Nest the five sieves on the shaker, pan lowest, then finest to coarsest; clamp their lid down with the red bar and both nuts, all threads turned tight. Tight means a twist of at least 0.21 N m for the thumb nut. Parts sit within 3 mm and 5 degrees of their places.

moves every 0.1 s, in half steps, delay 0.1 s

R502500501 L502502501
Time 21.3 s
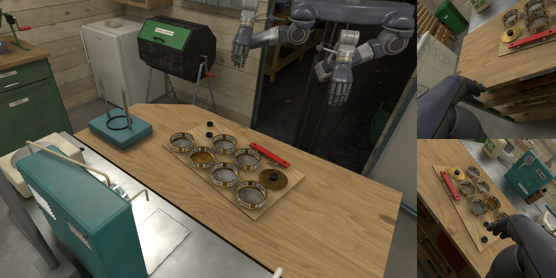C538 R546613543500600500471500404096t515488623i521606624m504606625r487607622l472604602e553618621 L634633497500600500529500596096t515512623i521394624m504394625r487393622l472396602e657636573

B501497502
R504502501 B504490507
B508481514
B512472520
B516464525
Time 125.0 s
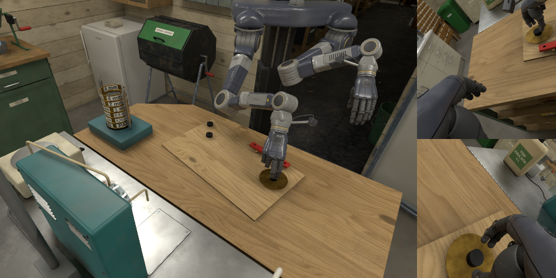C538 R564668419500600500470500405044t515517624i523576625m507576625r490540566l479539559e526646502 L642633465500600500528500596096t515512623i521394624m504394625r487393622l472396602e593617519

R501522503
hold
hold
hold
Rt500505500i500495500m500495500
hold
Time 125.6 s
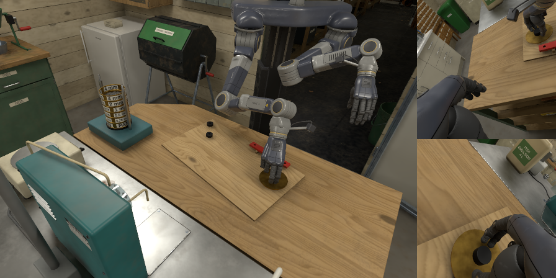C538 R564671419500600500470500405042t515518624i523575625m507575625r490540566l479539559e527647503 L642633465500600500528500596096t515512623i521394624m504394625r487393622l472396602e593617519

Rm500495500
Rt500504500i500495500m500495500
Rm500495500
Rt500503500i500495500m500495500
Rt500503500i500495500m500494500
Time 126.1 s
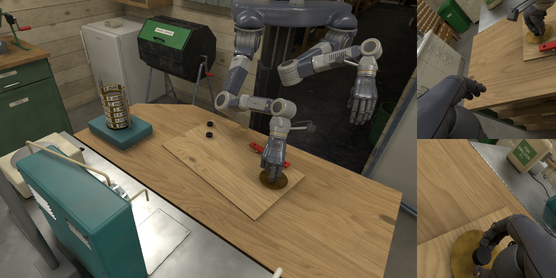C538 R564671419500600500470500405027t515524624i523567625m507566626r490540566l479539559e527647503 L642633465500600500528500596096t515512623i521394624m504394625r487393622l472396602e593617519

Rt500504500i500495500m500494500
Rt500499500i500495500m500499500
Rt500506499i500498499m500497498
Rt501517495i499494497m499493496r500501498l500501498
Rt503528491i498490496m499488495r500500497l501500497
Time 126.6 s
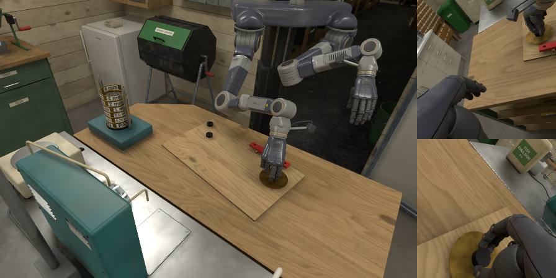C538 R564671419500600500470500405024t515525624i524564625m506564625r490540565l479539559e527647503 L642633465500600500528500596096t515512623i521394624m504394625r487393622l472396602e593617519

Rt503528490i498488496m499487494
Ri498487496r500500497l501501498
R499496502t502526491m500486494r500500497l500500498
R499490502l500500498
R499480502r500500497l500500498
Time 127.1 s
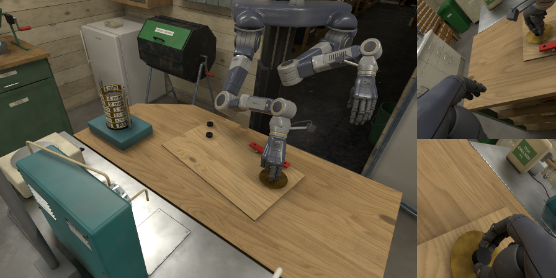C538 R564670419500600500470500405022t515527624i523564625m507564625r491540561l479539555e527647503 L642633465500600500528500596096t515512623i521394624m504394625r487393622l472396602e593617519

R496466505
R480452514r499500497l500501498e483486494
R455446531500502500500e468492507
R435450545e460502522
R422458553500502500500r500501499l500501498e458508534
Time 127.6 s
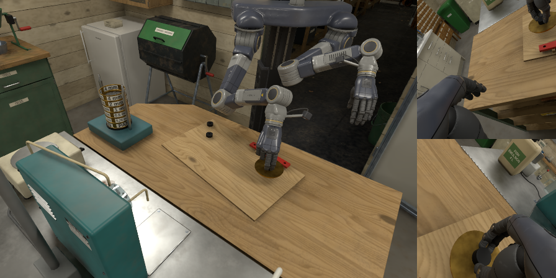C538 R555658425500600499469500405022t515527624i523564625m507564625r490540558l478540553e521645505 L642633465500600500528500596096t515512623i521394624m504394625r487393622l472396602e593617519

R414464556
R412466556502502501500
R414468556502504501500m499487495r500501499
R413468558
R413470558500502500500
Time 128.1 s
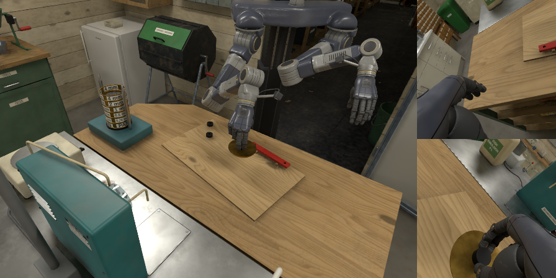C538 R531648440500600500467500406022t515527624i523564625m506564625r490541556l478541551e510648517 L642633465500600500528500596096t515512623i521394624m504394625r487393622l472396602e593617519

R413470558r500502499e465500543
R411470557502502501500e464494540
R412468556502504501500e469494538
R414470556e472494537
R414470556499502502500e470492536
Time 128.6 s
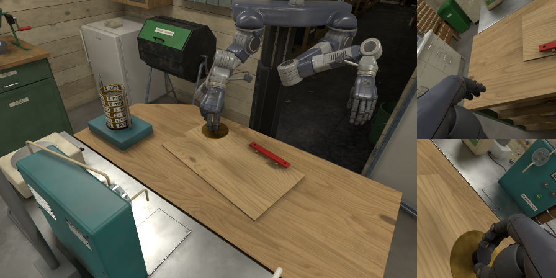C538 R506640455500600500465500406022t515527624i523564625m506564625r490543556l478541551e502648528 L642633465500600500528500596096t515512623i521394624m504394625r487393622l472396602e593617519

R413468558e471490534
R413468558500504500500e471484532
R413470558e471482532
R414470556500502500500e464474542
R414468556500502500500e452460562
